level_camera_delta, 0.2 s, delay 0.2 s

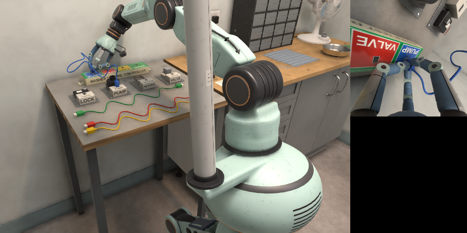R -335 453 1143, -50 78 -37, -68 -62 -40, 7, tips 0 -5 142, 13 5 146, -15 6 146. Base. Camera 1317, 1 52 86, 100 -3 0

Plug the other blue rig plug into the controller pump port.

R499506499500500500493t500501500i477496487m523495488
